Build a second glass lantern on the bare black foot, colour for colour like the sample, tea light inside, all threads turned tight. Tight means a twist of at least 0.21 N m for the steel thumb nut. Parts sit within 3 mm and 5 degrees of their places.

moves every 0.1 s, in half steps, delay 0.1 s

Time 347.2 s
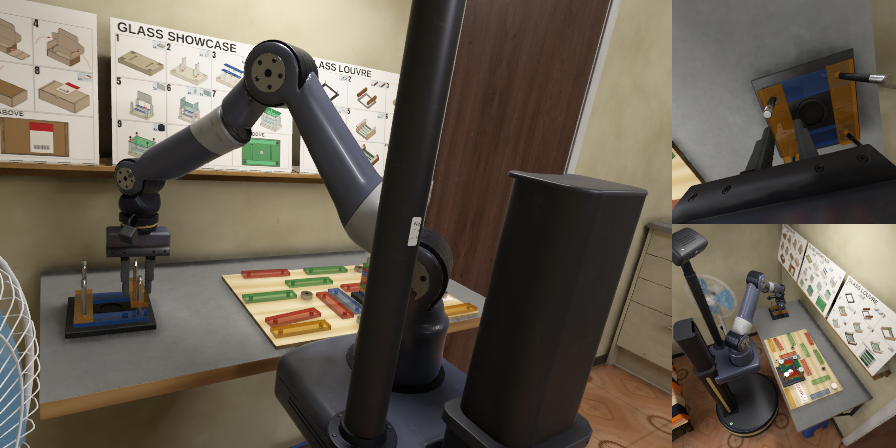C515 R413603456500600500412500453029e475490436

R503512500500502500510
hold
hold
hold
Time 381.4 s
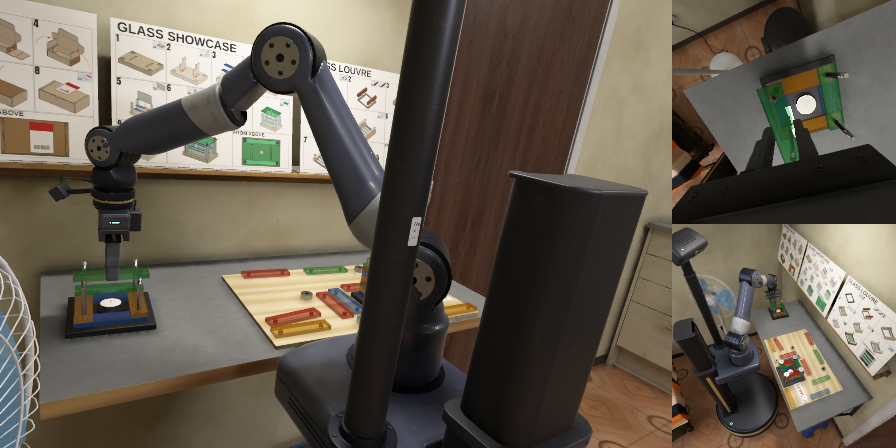C515 R408587441500600500453500589029e480484426

R501534501
R503544500
R503550500
R501548499
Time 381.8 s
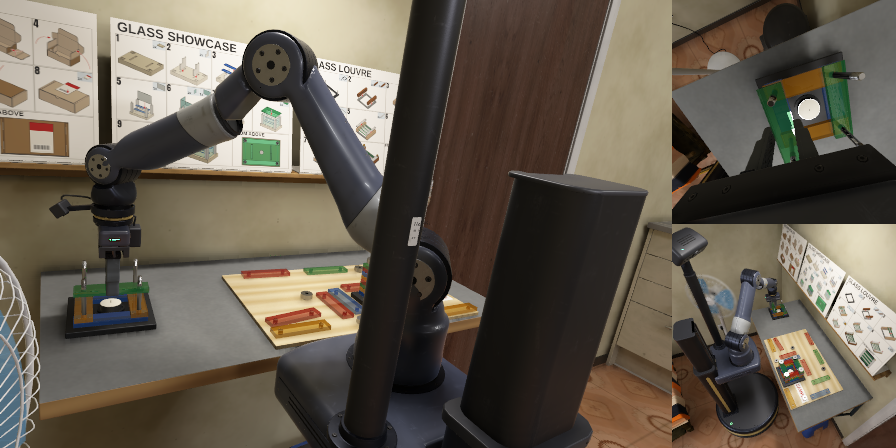C515 R408595441500600500453500589029e477486427

R501542499
R503526500
R501514501500500500510
R501504501
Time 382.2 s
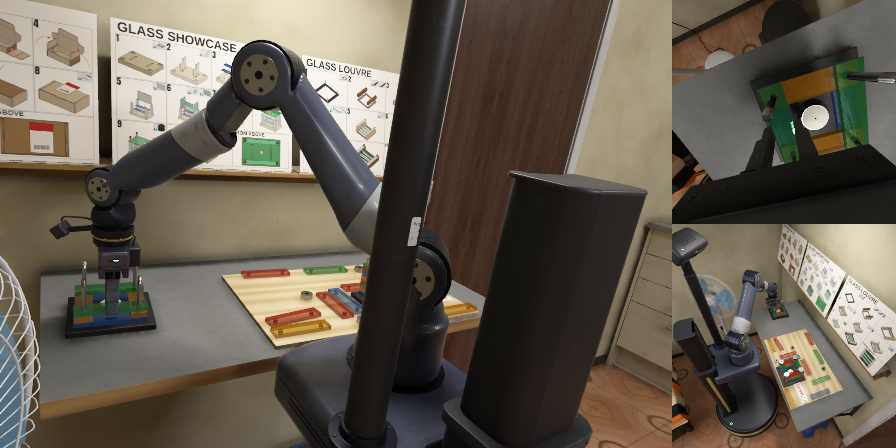C515 R408604441500600500453500589032e472491428

hold
hold
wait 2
R503480500
R503460500
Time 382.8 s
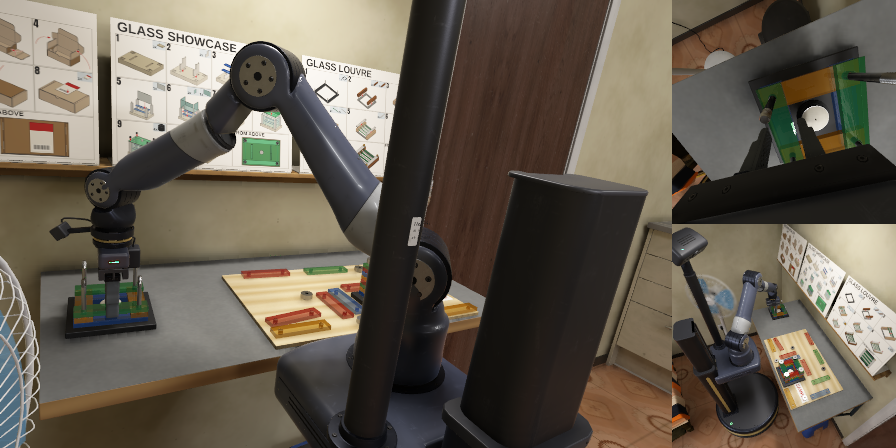C515 R408603441500600500453500589039e472491428

R506434505
R515420516
R531422537
R546440556500500500505
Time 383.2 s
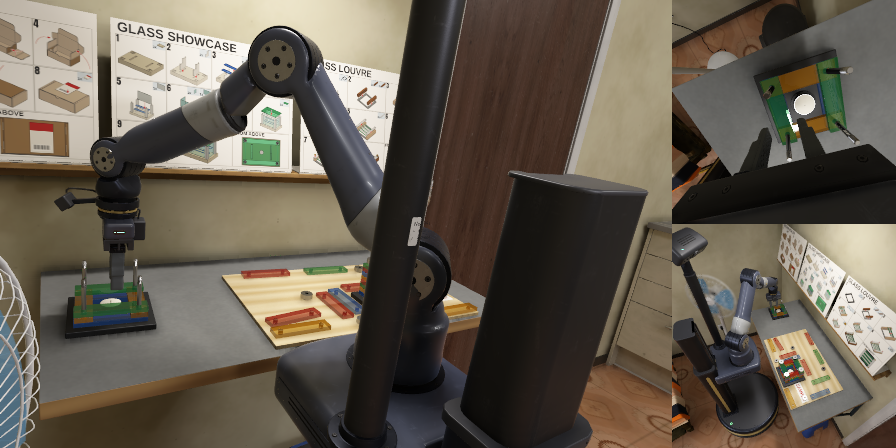C515 R411587445500600500453500589039e481483428

R553462572
R558482579
R562496583
R561504581
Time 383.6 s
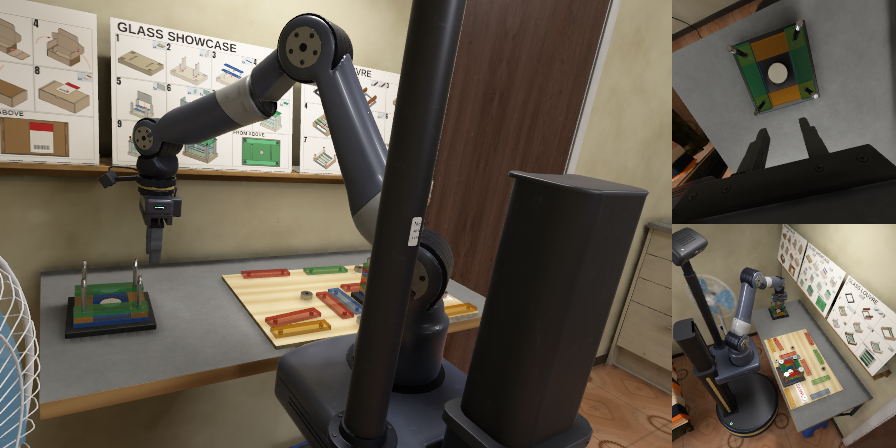C515 R423582462499600500453500588044e490478434

R562512583
R561516581
R561520581501502499500
R559524580
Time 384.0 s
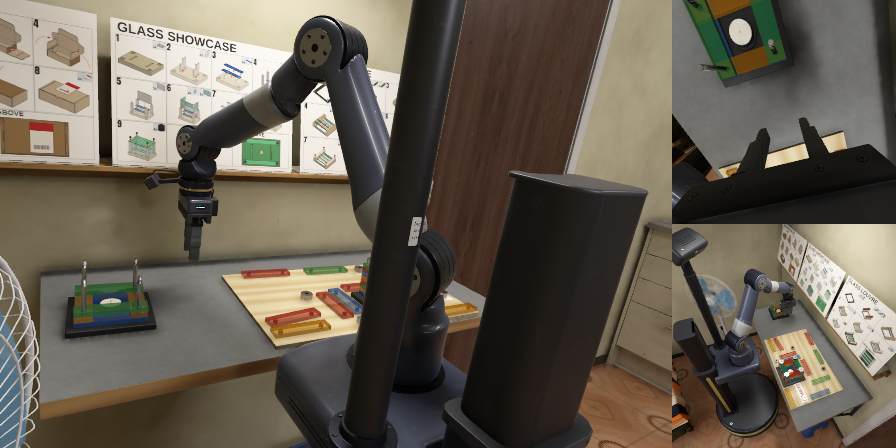C515 R435585478500600500454500589044e494477440

R559526580
R559528577
R559528577
R559528577
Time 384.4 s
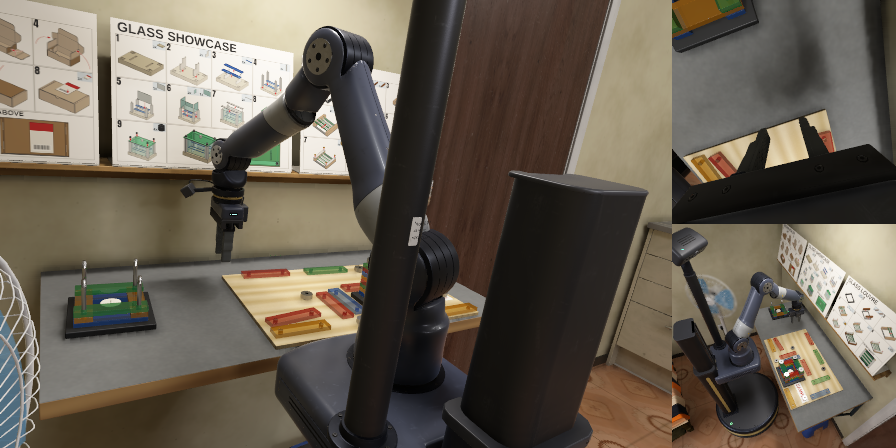C515 R449592497500600500454500589044e498480452

R558530579
R556530577
R558532576
R553528569
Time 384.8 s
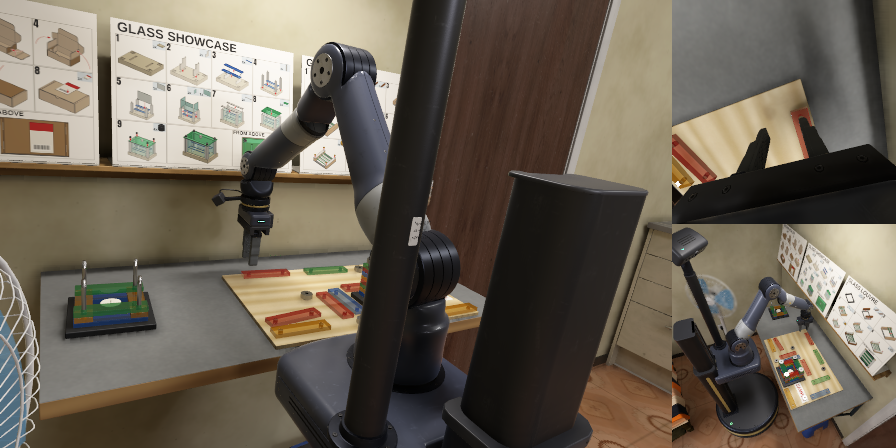C515 R462599514500600499454500589044e501485463

R543520554
R529512536
R515506516
hold
